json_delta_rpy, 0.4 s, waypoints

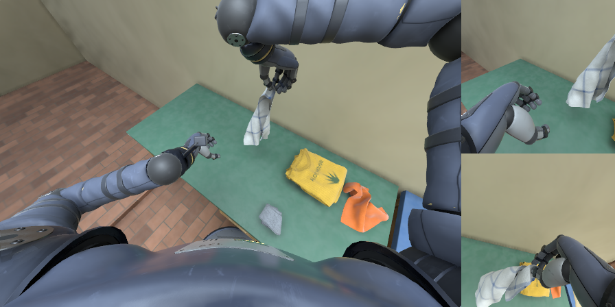R 527 -95 1253, 9 -12 -99, 54 -83 15, 0, tips 16 42 123, 21 57 125, 4 56 124, -12 52 122, -28 54 109. L 416 75 1075, 25 -58 -77, -93 -37 -3, 40, tips 15 -19 124, 21 -75 125, 4 -74 125, -13 -76 122, -28 -77 109. Base. Head 3 58. Camera 119 4 1528, 53 3 -85, 5 -100 0

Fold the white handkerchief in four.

{"right": {"position": {"x": 4.6, "y": 6.3, "z": -0.2}, "rotation": {"roll": -0.1, "pitch": 0.5, "yaw": -4.5}, "thumb": {"thumb_x": 0.6, "thumb_y": 9.0, "thumb_z": -3.4}, "index": {"index_x": 0.1, "index_y": -6.5, "index_z": -2.5}, "middle": {"middle_x": 0.2, "middle_y": -1.6, "middle_z": -0.8}, "ring": {"ring_x": 0.0, "ring_y": 0.9, "ring_z": 0.0}, "little": {"little_x": 0.1, "little_y": 0.9, "little_z": 0.0}}, "left": {"position": {"x": 4.6, "y": -2.8, "z": 7.0}, "rotation": {"roll": -1.5, "pitch": 1.5, "yaw": 3.5}, "grip": 0.43, "thumb": {"thumb_x": -0.1, "thumb_y": -0.3, "thumb_z": 0.0}, "index": {"index_x": 0.0, "index_y": 0.1, "index_z": 0.0}, "middle": {"middle_x": 0.0, "middle_y": -0.8, "middle_z": 0.1}, "ring": {"ring_x": 0.0, "ring_y": 0.1, "ring_z": 0.0}, "little": {"little_x": 0.1, "little_y": -0.7, "little_z": 0.0}}, "base": {"forward": 0.0, "left": 0.0, "turn_left": 0.1}, "head": {"pan": -0.2, "tilt": 0.0}}
